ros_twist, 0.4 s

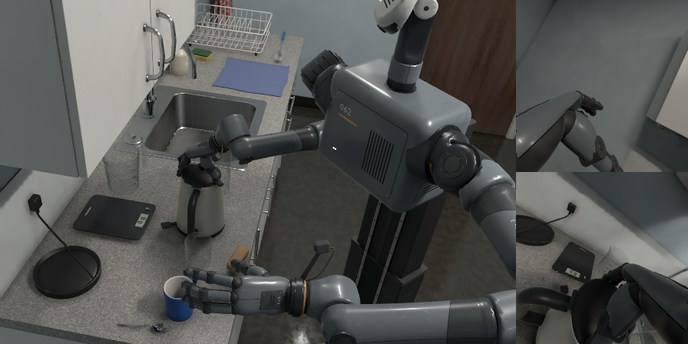R 285 -448 192, 0 0 -100, 48 -88 0, 96, tips 16 -29 114, 29 103 124, 6 103 125, -17 99 122. L 573 99 457, 27 -93 -26, -92 -17 -35, 96, tips 17 13 122, 29 -106 123, 6 -107 125, -18 -107 121. Camera 928 632 1162, -50 -62 -60, -81 58 8

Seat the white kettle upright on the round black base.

right_twist: {linear: {x: 0.014, y: -0.044, z: 0.004}, angular: {x: 0.00, y: -0.01, z: 0.42}}
right_gripper: {position: 0.096}
right_thumb: {thumb_x: 0.000, thumb_y: 0.000, thumb_z: 0.000}
right_index: {index_x: 0.002, index_y: 0.006, index_z: 0.000}
right_middle: {middle_x: 0.000, middle_y: 0.005, middle_z: 0.003}
right_ring: {ring_x: 0.001, ring_y: -0.003, ring_z: 0.000}
left_twist: {linear: {x: 0.000, y: 0.001, z: 0.000}, angular: {x: 0.00, y: 0.00, z: 0.00}}
left_gripper: {position: 0.096}
left_thumb: {thumb_x: 0.000, thumb_y: 0.000, thumb_z: 0.000}
left_index: {index_x: 0.000, index_y: 0.000, index_z: 0.000}
left_middle: {middle_x: 0.000, middle_y: 0.000, middle_z: 0.000}
left_ring: {ring_x: 0.000, ring_y: 0.000, ring_z: 0.000}
